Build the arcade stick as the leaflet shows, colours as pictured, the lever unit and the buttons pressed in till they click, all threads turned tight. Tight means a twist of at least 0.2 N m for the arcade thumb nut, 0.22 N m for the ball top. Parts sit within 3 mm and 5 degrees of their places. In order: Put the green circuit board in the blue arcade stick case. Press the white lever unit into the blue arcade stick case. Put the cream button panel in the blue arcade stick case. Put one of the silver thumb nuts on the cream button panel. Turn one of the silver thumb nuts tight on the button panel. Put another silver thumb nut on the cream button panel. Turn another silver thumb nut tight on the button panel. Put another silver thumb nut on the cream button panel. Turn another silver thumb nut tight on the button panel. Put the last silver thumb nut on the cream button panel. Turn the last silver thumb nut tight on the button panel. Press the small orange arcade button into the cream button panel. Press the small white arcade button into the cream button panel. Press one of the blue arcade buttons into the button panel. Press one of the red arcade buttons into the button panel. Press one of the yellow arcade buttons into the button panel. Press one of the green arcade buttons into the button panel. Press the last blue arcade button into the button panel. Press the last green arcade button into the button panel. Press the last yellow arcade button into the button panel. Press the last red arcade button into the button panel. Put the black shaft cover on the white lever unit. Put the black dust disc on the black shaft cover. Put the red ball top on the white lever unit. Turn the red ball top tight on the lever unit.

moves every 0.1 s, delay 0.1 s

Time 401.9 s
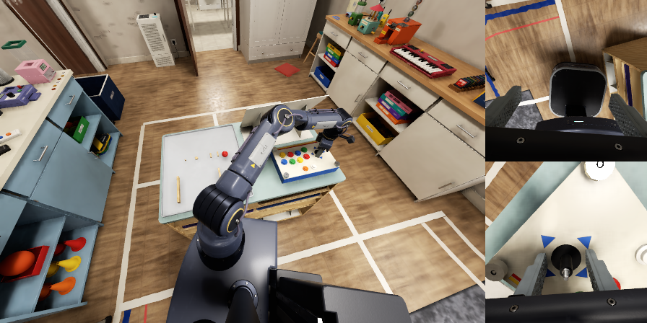C557 R602681379500600500458500409047e531602353 L385603212500600500512500599110e449538168 E417557

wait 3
R500492499
R500483499
R500469499
R498461499500500500506
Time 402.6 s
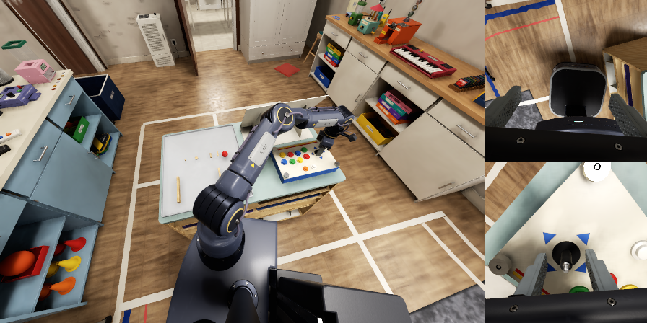C557 R602676379500600500458500409047e530600353 L385603212500600500512500599110e449538168 E417557

R490464498500498500500
R480477497500495500500
R465489497500491500500
R452496496500488500500
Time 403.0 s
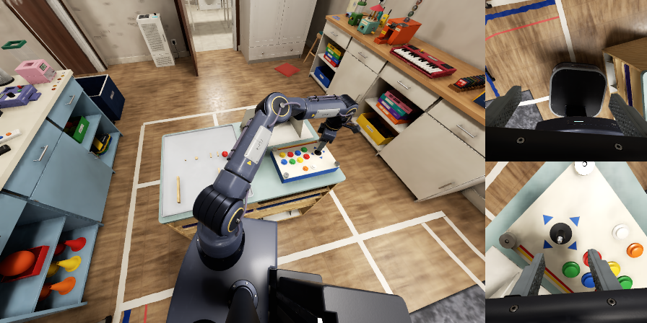C557 R597664378500600501462501408053e525591353 L385603212500600500512500599110e449538168 E417557

R444499495500487500500
R441499494499486500500e451469501
R442499494499486500500e455471497
R440500494499485501500e457470491
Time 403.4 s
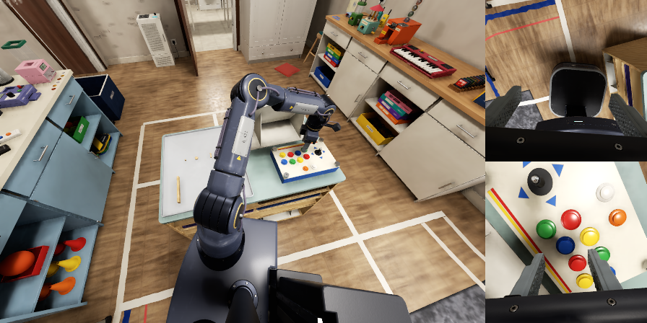C557 R574664376500600500480501402053e507578355 L385603212500600500512500599110e449538168 E417557

R442500494500486500500e462470486
R441500495500486500500
R441499494500485500500
R441499494499485501500
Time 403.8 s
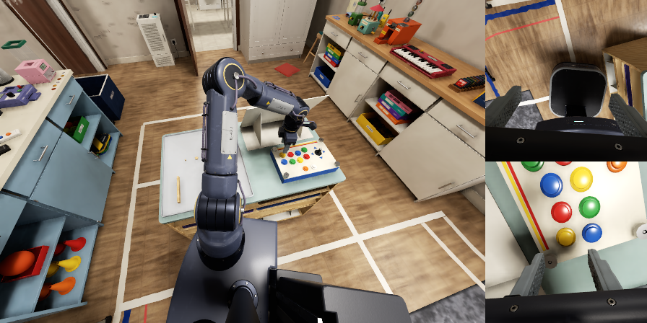C557 R549664374501600501501501400053e490565350 L385603212500600500512500599110e449538168 E417557

R443500495499486501500
R443501496500486500500
R443502498500486500500
R443503501500486501500
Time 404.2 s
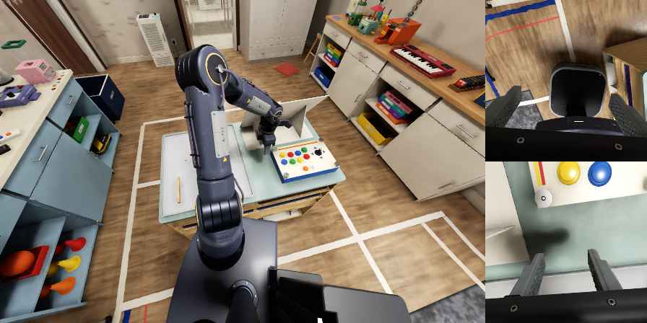C557 R525664373501600501522500402053e480554339 L385603212500600500512500599110e449538168 E417557

R443506505499486501500
R442508507499485500500
R443510511500485500500
R446512513500485501500
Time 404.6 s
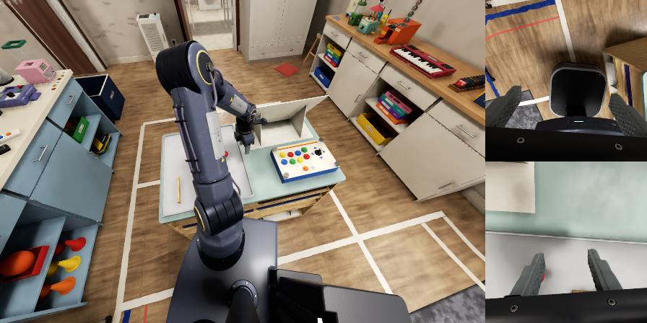C557 R501667375501600500542499409053e474550333 L385603212500600500512500599110e449538168 E417557

R448513516500486501500
R455513516501488500500
R467510512501491500500
R480506507500494501500
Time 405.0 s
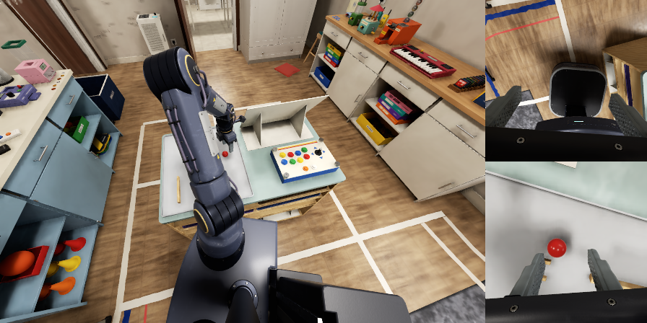C557 R481673382501600500558500419053e466553334 L385603212500600500512500599110e449538168 E417557

R492501503
hold
R500499499
hold
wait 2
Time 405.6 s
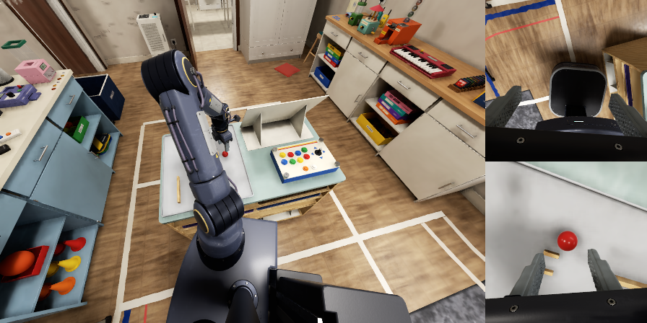C557 R477674383500600500561500421053e463555336 L385603212500600500512500599110e449538168 E417557

R502499499
hold
hold
hold
R501505499
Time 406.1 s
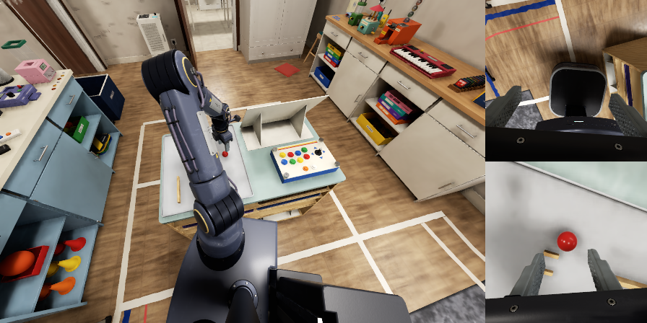C557 R477674383500600500561500421053e463555336 L385603212500600500512500599110e449538168 E417557

R502511498
R502519498
R501524498
R501527498
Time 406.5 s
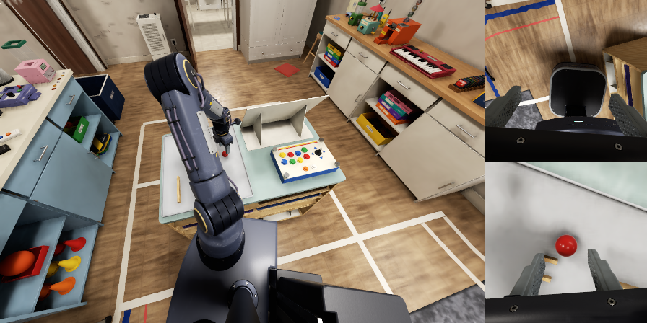C557 R478680383500600500561500421053e463557338 L385603212500600500512500599110e449538168 E417557

R501525499
R501520500
R501514499501500500460
R500508499501500500460
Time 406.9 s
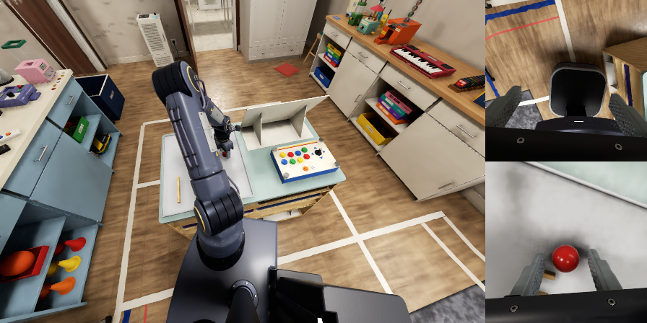C557 R478690383500600500561500421053e461564345 L385603212500600500512500599110e449538168 E417557

R500502499500500500460
R501500500500500500460
R501499500500500500466
hold
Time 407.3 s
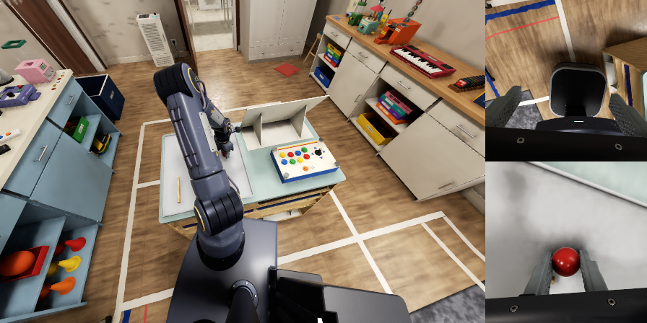C557 R478692383500600500561500421032e461566346 L385603212500600500512500599110e449538168 E417557

hold
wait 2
R501492499
R503485498500499500500
R509480496500497500500
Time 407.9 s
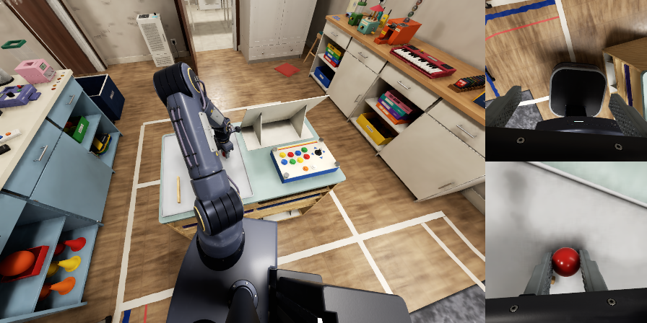C557 R478691383500600500561500421032e461565345 L385603212500600500512500599110e449538168 E417557

R519479494500494500500
R533482490500489500500
R544486487500485500500
R552487485500482500500
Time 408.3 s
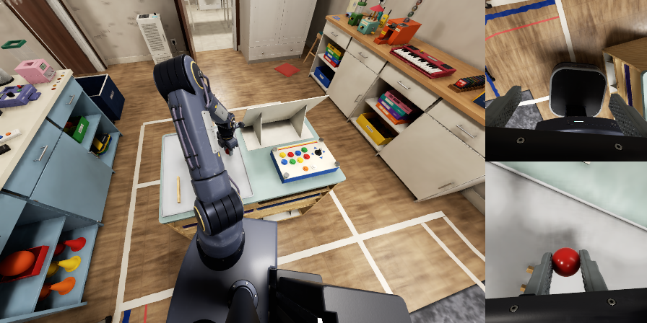C557 R485683381500600500568500427032e467559342 L385603212500600500512500599110e449538168 E417557

R553487485500482500500
R555487484500481500500
R555487484500481500500
R556487484500481500500
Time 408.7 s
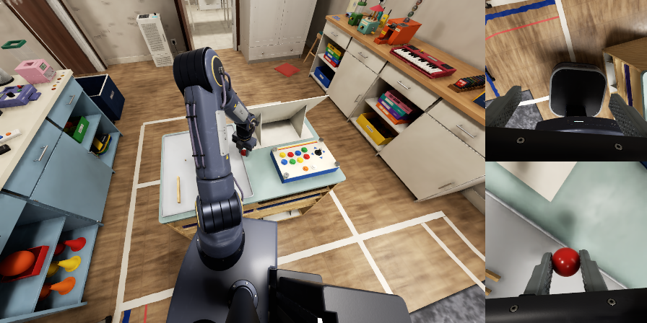C557 R506678375500600500585500447032e480554340 L385603212500600500512500599110e449538168 E417557

R556487484500481499500
R554488485500481499500
R555487485500481500500
R554487485500481500500
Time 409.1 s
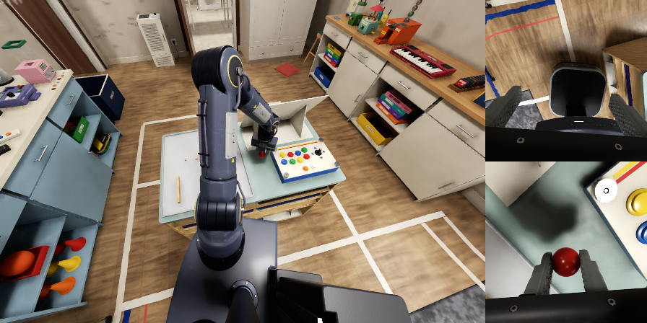C557 R529673369500600500596500471032e490553339 L385603212500600500512500599110e449538168 E417557

R554488485500481499500
R554488487500481499500
R555487489500481500500
R554487495500481500500
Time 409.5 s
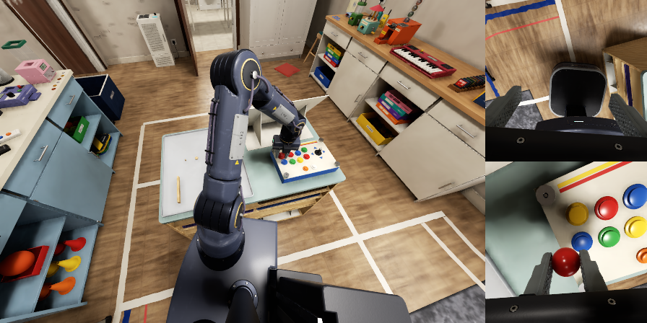C557 R551668363500600500600500498032e499556340 L385603212500600500512500599110e449538168 E417557

R552487501500481500500
R552487508500481499500
R551487513500481499500e526526513
R548488519500481500500e527530513
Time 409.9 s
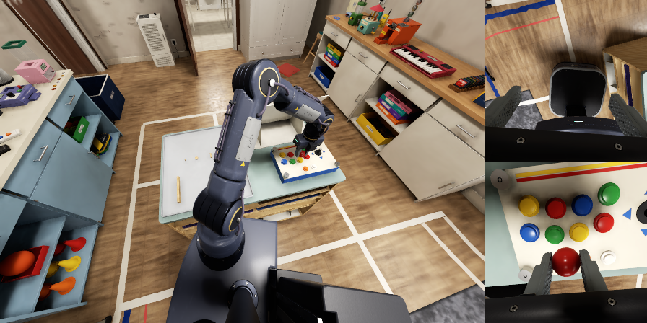C557 R573663363500600500597500526032e511562342 L385603212500600500512500599110e449538168 E417557

R547487525500481500500e530534511
R545488526501482499500e532536508
R541489526501484499500e533536503
R530491520501488499500
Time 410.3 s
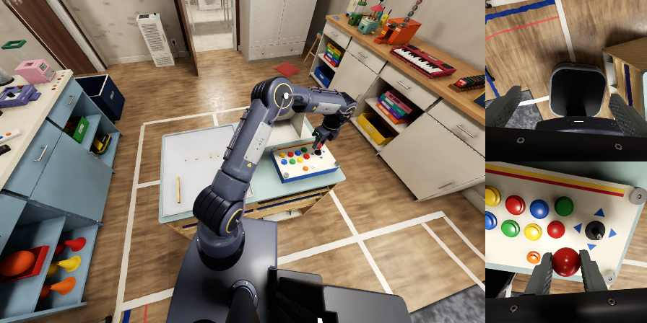C557 R593658373500600499586501550032e523576347 L385603212500600500512500599110e449538168 E417557

R518494512501493500500
R509496506501496500500
R503498502
hold
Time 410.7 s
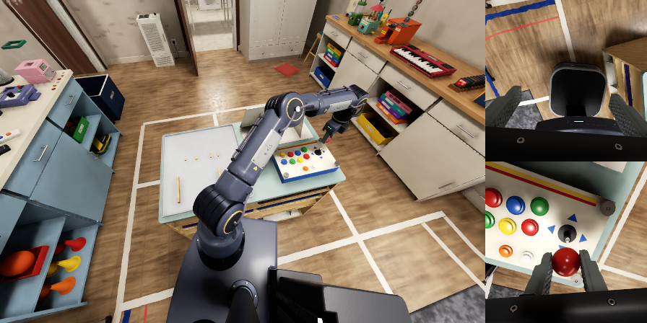C557 R602655379500600500579501561032e532585346 L385603212500600500512500599110e449538168 E417557

hold
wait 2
R499499499
hold
R499499500
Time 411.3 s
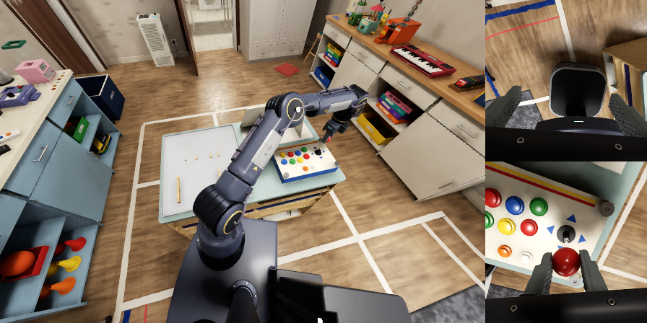C557 R602655379500600500579500561032e532584346 L385603212500600500512500599110e449538168 E417557

hold
hold
R500506498
R500513498
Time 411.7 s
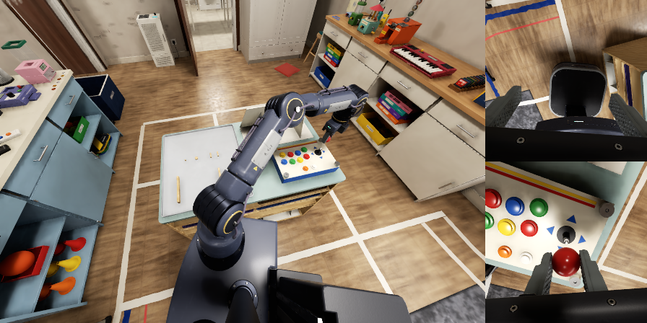C557 R602655379500600500579500561032e532584346 L385603212500600500512500599110e449538168 E417557

R500520499
R501521499
R501519499
R500513499
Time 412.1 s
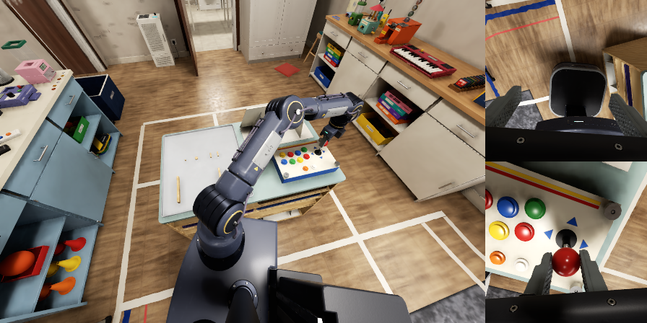C557 R602664379500600500579500561032e533587347 L385603212500600500512500599110e449538168 E417557

R499510499
R499511499
R500511499
R500509499
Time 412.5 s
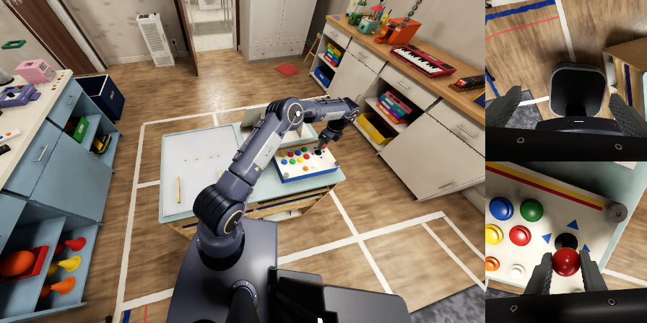C557 R602669379500600500579500561032e533590347 L385603212500600500512500599110e449538168 E417557

hold
hold
hold
R499503500500508500500
R499504500500518500500
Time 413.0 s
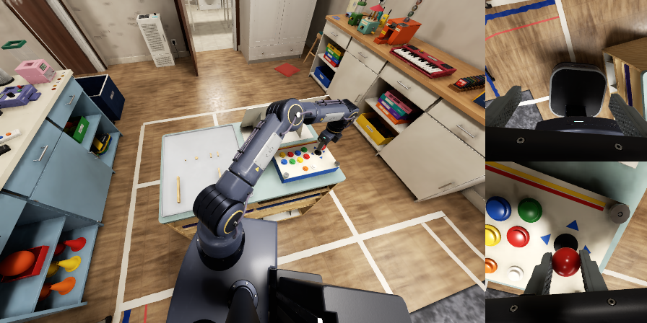C557 R602670379500600500579500561032e534591348 L385603212500600500512500599110e449538168 E417557

R499504500501533500500
R499504500501545500500
R499504500500553500500
R499504500500554500500
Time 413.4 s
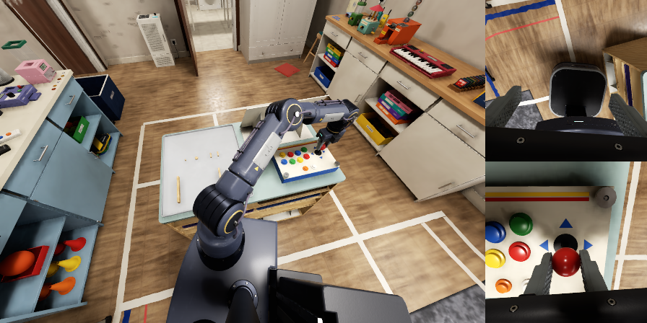C557 R602670379500600500597500523032e533591348 L385603212500600500512500599110e449538168 E417557

R499504500500554500500e496507506
R499504500500554500500e496509507
R499503500500555500500
R499503500500554500500
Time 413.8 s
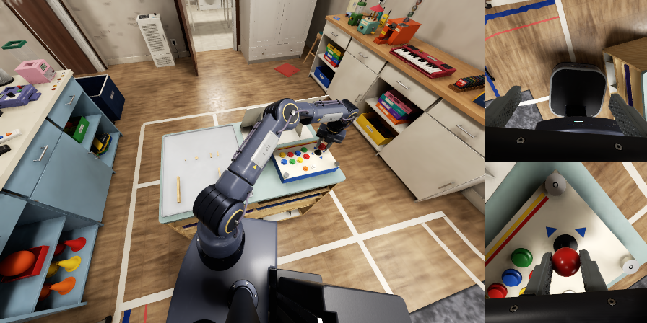C557 R602670379500600500586500449032e532593350 L385603212500600500512500599110e449538168 E417557

R499503500500554501500
R499503500500554501500
R499503500500555500500
R499503500500554500500
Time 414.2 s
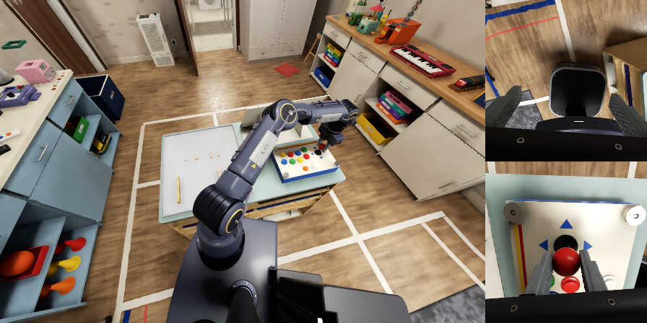C557 R602670379500600500526500403032e531595351 L385603212500600500512500599110e449538168 E417557

R499503500501554500500
R499503500501554500500
R499503500500554501500e498510504
R499503500500555501500
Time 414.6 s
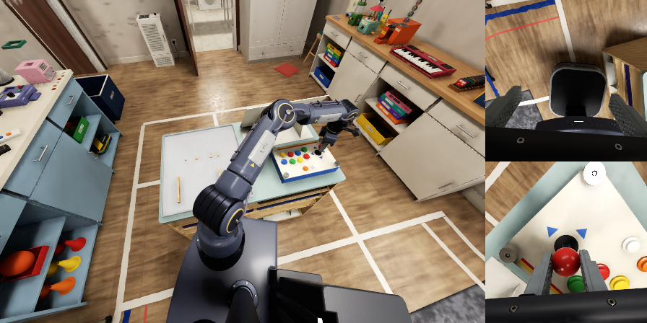C557 R602670379501600500452500412032e530596352 L385603212500600500512500599110e449538168 E417557

R499503500500554500500
R499503500500555500500
R499503500501554500500
R499503500501553500500
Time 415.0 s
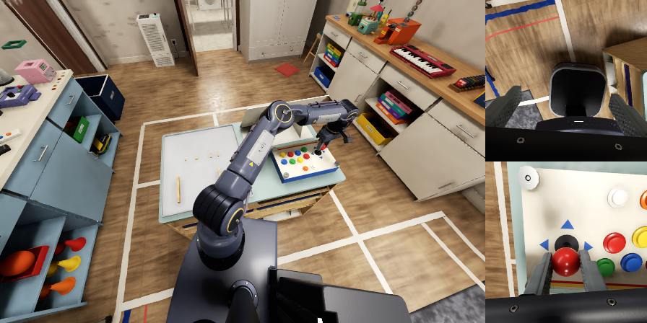C557 R602670379500600500404500471032e529599354 L385603212500600500512500599110e449538168 E417557

R499503500500554500500
R499503500500555501500
R499503500500555501500e499508502
R499503500500551500511
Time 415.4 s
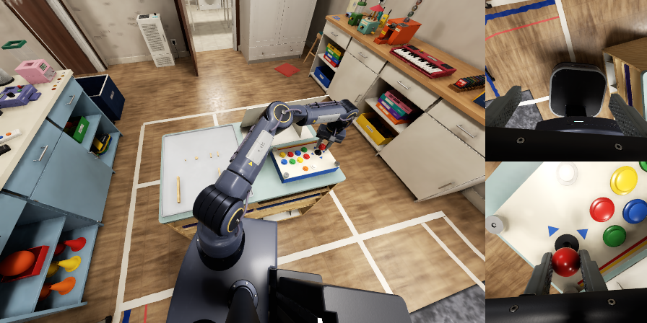C557 R602670379500600500411500545032e529600354 L385603212500600500512500599110e449538168 E417557

R499503500500533500500
R499503500501516501500
hold
hold
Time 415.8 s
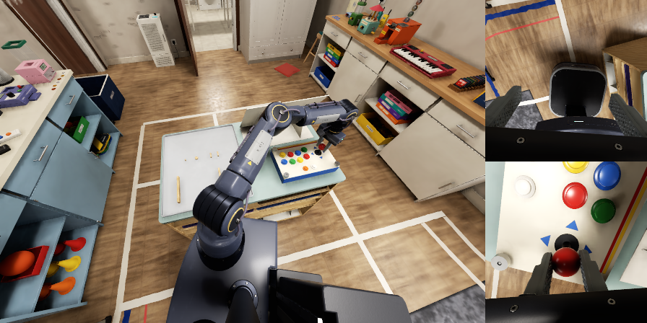C557 R602670379500600500443500582032e529601355 L385603212500600500512500599110e449538168 E417557

hold
hold
hold
hold
R501496499500492500500
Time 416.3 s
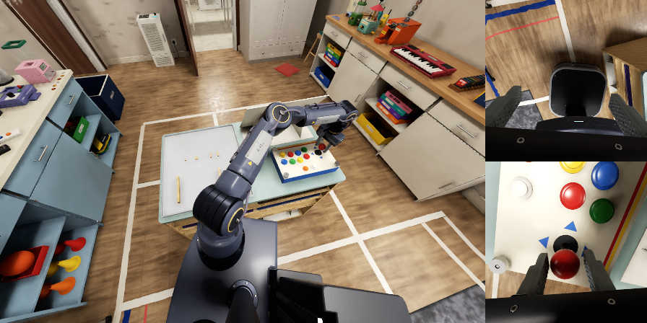C557 R602671379500600500444499583043e529601354 L385603212500600500512500599110e449538168 E417557

R501494500500482499500
R500495500500467499500
R499498499500453500500
R500499498500446500500e502499499
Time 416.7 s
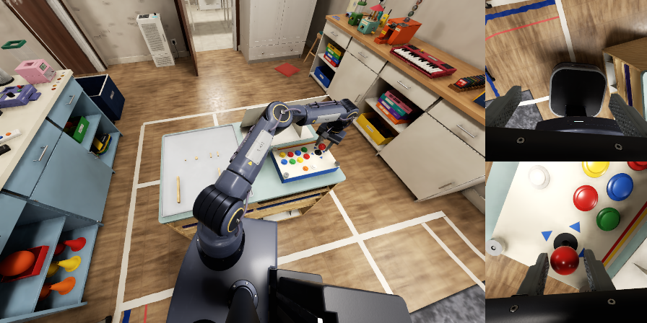C557 R602670379500600500419500559043e529600354 L385603212500600500512500599110e449538168 E417557

R500499499500444500500
R499499500500443500500
R500498500500445500500
R500499499500445500500
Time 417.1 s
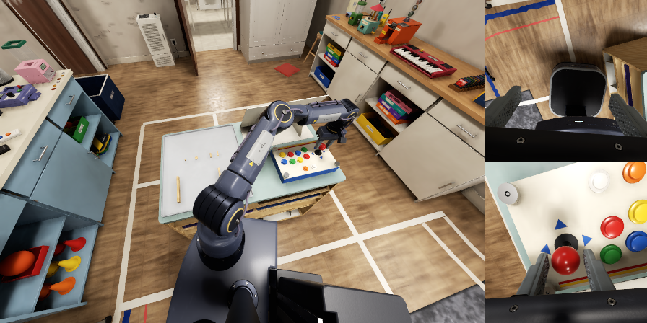C557 R602670379500600500401500483043e529599353 L385603212500600500512500599110e449538168 E417557

R500500499500444500500
R500500499500445500500
R500499499500445500500e500498499
R500499499500445500500
